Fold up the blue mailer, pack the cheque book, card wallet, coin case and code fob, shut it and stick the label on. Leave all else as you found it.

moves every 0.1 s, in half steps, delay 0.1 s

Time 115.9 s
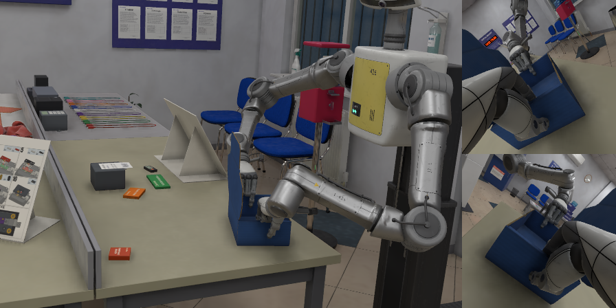C514 R525650698505594466518465408002t517539633i517563635m507551566r488546560e538575810 L537650639492594534517535408003t516462633i517437634m507449566r489453560e625622583

R503514501504506499500t500498500i500503500m500499502r500499501 L501510502499506496500t500503500i500497500m500501502r500501501e492502507
R503510501504506499500t499493501i499507500r500499503 L501504502499506496500t499507500i499493500r500501503
R503506501501506497500t498491501i499509500m500498506r500499506 L501502502497506499500t499508501i499492501m500502506r500501506
R503502501501506497500m500497509r501499506 L501498502497506499500m499502510r500501506
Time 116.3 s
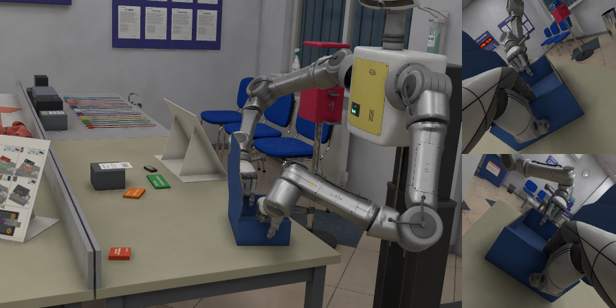C514 R525650698504594467513467407008t516534634i517568635m507550567r488545562e538574811 L537650639495594533513534407009t516467634i517432634m507450567r489454562e623622583

R503498501502506499500m499497515r501499506 L501494502499506498500i499496501m499502514r500501506
R504494499506504500500t500498500m499499510r501499505 L501490504496504499500t500502500i500498500m499501510r500501505
R503490497511502501500m499499512r500499504 L503486503491502499500i500499500m500501512r500501504
R503486495511500501500m500502510 L503484501489500499500m500499510
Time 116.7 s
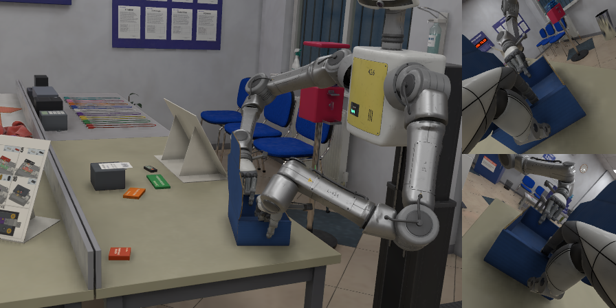C514 R525649698503595469510469405015t515529634i516574635m506546579r490544569e537571811 L536649640497595531510531405015t515472634i516426635m506453579r489456569e621621582

R503484495511500503500m500502509 L500484500489500499500m500499503
R503488497509500501500m500500502r500500501 L503488501493500498500m500499496
Rm500500498 Lm500499495
Rm500499495 Lm500500497
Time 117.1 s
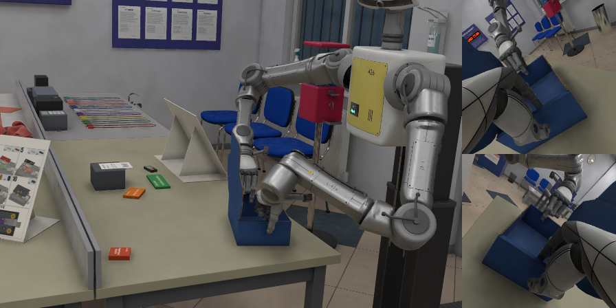C514 R525646698502597476510476404016t515528634i516574635m506547587r489543571e530562808 L536646639498597524511525404016t515472634i517426635m507452583r489456571e619620580

Rm500500497 Lm500501498
Rm500499497
Rm500499497
hold
Rm500500498 L502502499
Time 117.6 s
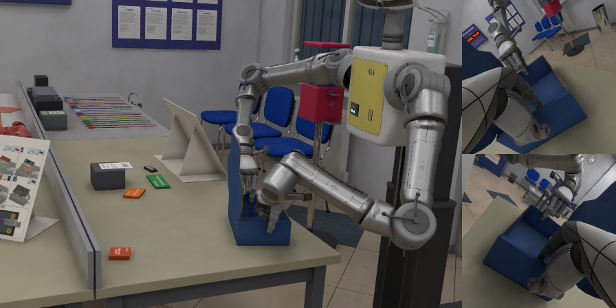C514 R525646698502597476510476404015t515528634i516573635m507546583r489544571e530561807 L536646639498597525511525404016t515472634i517427635m507453581r489456571e619620580

Rm500501499
hold
hold
R503482501t500497500i500503500 L503490501t500503500i500497500
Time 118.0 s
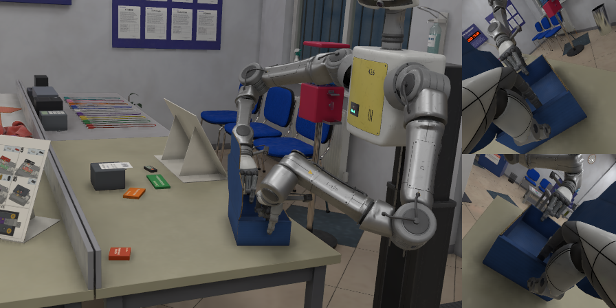C514 R525646698502597476510476404016t515528634i516573635m507547580r489544571e530561807 L536646639498597525511525404016t515472634i517427635m507453581r489456571e619620580

R503462501t499493500i500507500 L504476501t499506500i500493500
R502444499t499490500i500510500 L504464499t499509500i500490500
R501434496t498489500i499511500 L503456495498500501500t498511500i499489500
R503432482503504501500t498489500i499511500 L505450482497496499500t498511500i499489500
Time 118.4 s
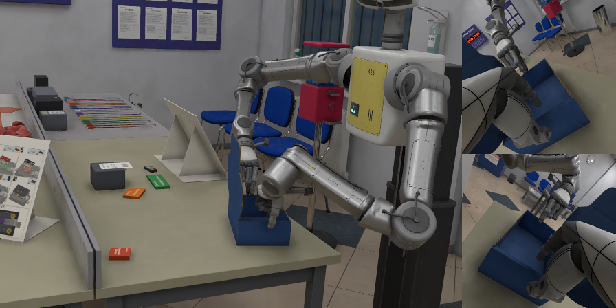C514 R525639698502597476510476404025t514522634i517579635m507547581r489544571e529555808 L537642639498597525511525404024t514477634i517420635m507453580r489456571e618619579

R502438468503508501500t498489500i500511500 L508450466496490499500t498512500i500489500
R502458455503508501500t498489500i500511500 L514470439493484498500t498511500i500489500
R502480455503508503500 L519492414490478495500t499508500e543482469
R503492463503506503500 L521506403488474495500e552484473
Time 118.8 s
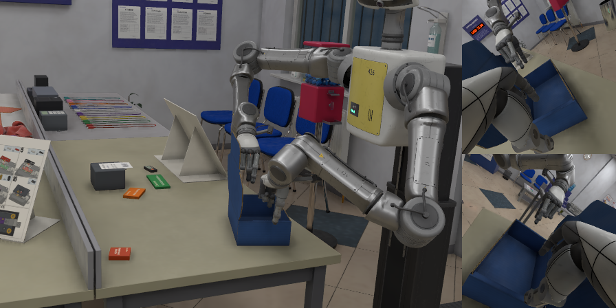C514 R525627692500597477506477403045t512509634i516593635m507547581r489544571e523541802 L538632632497598520518521404045t512491634i516406635m507453580r489456571e620614573

R503496472503506501500 L521510403488474495500e554480472
R503498478503506501500 L522510405488474495500e550478471
R501498479501504502500 L522508405486474496500e546478475
R501498479501504502500 L521508403486474496500e543478478
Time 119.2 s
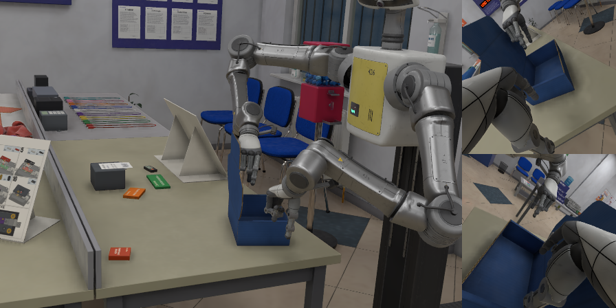C514 R525626685498598479501479402051t511505634i516597635m507547581r489544571e517535792 L543634607497599510539511409051t511495634i516403635m507453580r489456571e633610567

R503496478503506501500 L520508405488476495500e538478481
R502496480 L516508419488478495500
R502498487501504502500 L512506439491484497500
R501500496501502502500 L507502468493492498500
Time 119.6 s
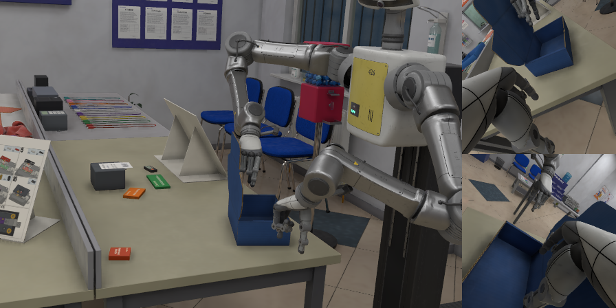C514 R525626680496598481498481402051t511505634i516597635m507547581r489544571e514532784 L547636588500600502555502416051t511495634i516403635m507453580r489456571e642606563

hold
R501498502 L503498503
L503498503500500500500
hold
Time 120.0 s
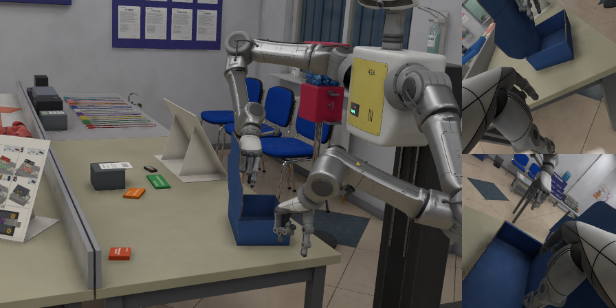C514 R525626679496598481497481402051t511505634i516597635m507547581r489544571e513531783 L547637585500600500557500417051t511495634i516403635m507453580r489456571e643604562

hold
hold
R501498504 L501498504
L500496506
R503498503
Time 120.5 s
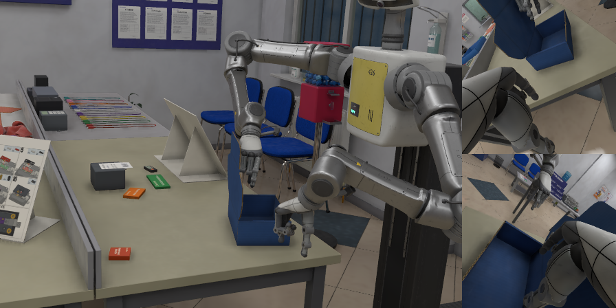C514 R525626679496598481497481402051t511505634i516597635m507547581r489544571e513531783 L547637585500600500557500418051t511495634i516403635m507453580r489456571e644604562

hold
hold
hold
B497498500
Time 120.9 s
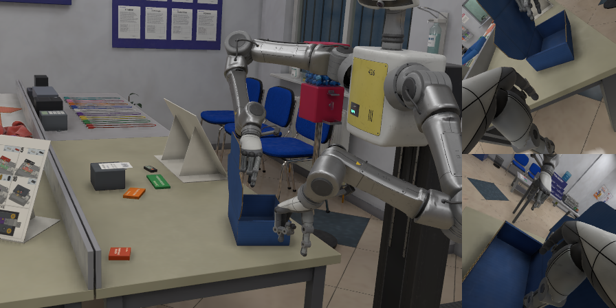C514 R525626680496598481497481402051t511505634i516597635m507547581r489544571e513531783 L547636585500600500557500418051t511495634i516403635m507453580r489456571e643605562

L503498501 B487492499
B473484498
B462477497
B455474497
